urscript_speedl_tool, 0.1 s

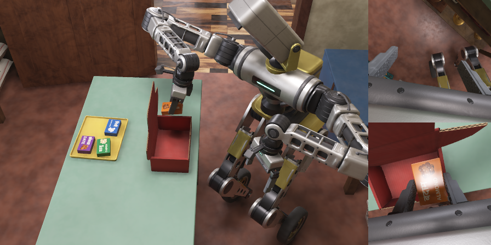R -52 1025 1106, -28 96 3, 7 -1 100, 49. L 229 1059 813, -16 99 -7, -36 0 93, 110. Base. Camera 1190, -1 71 70, 100 1 0

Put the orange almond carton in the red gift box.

speedl(in_tool([-0.033, -0.071, 0.105, 0.01, 0.39, -0.03]), a=5) # right
rq_move(147) # right
speedl(in_tool([0.000, 0.000, 0.000, 0.00, 0.00, 0.00]), a=5) # left
rq_move(0) # left
set_base([0.000, 0.000, 0.00])
